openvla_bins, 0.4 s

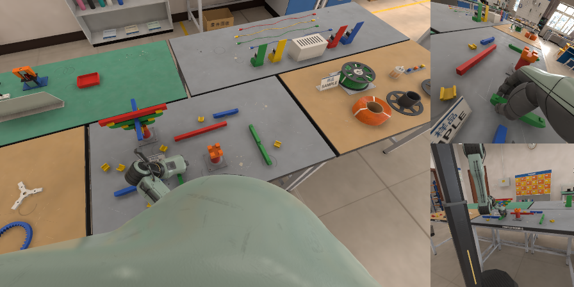R -189 110 905, -11 28 95, 92 -33 20, 12, tips 19 41 148, 31 73 150, 8 72 150, -14 49 72. Base. Head 10 60. Camera 870, 0 -50 -87

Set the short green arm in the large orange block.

139 106 87 128 117 107 1 128 128 128 128 128 128 128 128 128 128 129 126 128 128 128 128 128
